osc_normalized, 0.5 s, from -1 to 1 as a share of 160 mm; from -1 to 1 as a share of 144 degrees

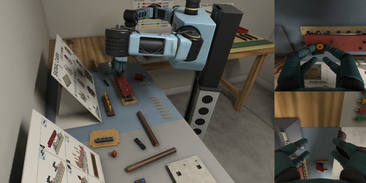R 364 -178 100, 0 0 -100, -89 -46 0, 57, tips 19 -37 119, 19 36 119, -19 36 119, -19 -36 119. L 400 59 71, 21 11 -97, -44 90 0, 22, tips 19 19 131, 19 -19 131, -19 -16 130, -19 15 130. Base. Camera 192 947 588, 8 -81 -58, -99 -13 4

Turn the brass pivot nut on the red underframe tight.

[0.000, 0.000, 0.000, 0.000, 0.000, 0.000, -0.01, 0.000, 0.000, 0.000, 0.000, 0.000, 0.000, 0.000, 0.000, 0.000, 0.000, 0.000, 0.000, -0.092, 0.035, 0.003, 0.003, 0.001, 0.408, 0.60, 0.000, 0.000, 0.000, 0.000, 0.000, 0.000, 0.000, -0.006, 0.004, 0.000, 0.011, 0.001, 0.000, 0.000, 0.000]
